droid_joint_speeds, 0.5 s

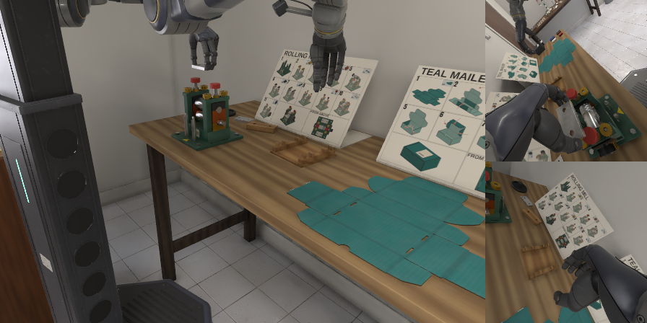R joints 106 101 -89 115 110 -51 -16, 375 -374 247, 0 0 -100, 94 35 0, 44, tips 15 17 124, 22 76 126, 4 76 126, -13 76 121, -27 78 109. L joints 39 100 -92 89 131 -68 -62, 439 64 248, 1 0 -100, 25 97 1, 71, tips 15 -2 125, 24 -88 126, 6 -88 125, -10 -42 56, -22 -41 51. Torso joints 580. Base. Camera -405 -717 411, 74 54 -41, 59 -81 0

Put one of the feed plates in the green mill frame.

[-0.01, 0.00, 0.00, -0.01, 0.00, 0.00, 0.00, 0.55, 0.000, 0.000, 0.000, 0.000, 0.000, 0.000, 0.000, 0.000, 0.000, 0.000, 0.000, 0.000, 0.000, 0.000, 0.000, 0.23, -0.11, -0.01, 0.63, -0.27, 0.27, 0.34, 0.41, 0.000, 0.000, 0.000, 0.000, 0.000, 0.000, 0.000, 0.000, 0.000, 0.000, 0.000, 0.000, 0.000, 0.000, 0.000, 0.000, 0.000, 0.000, 0.000]
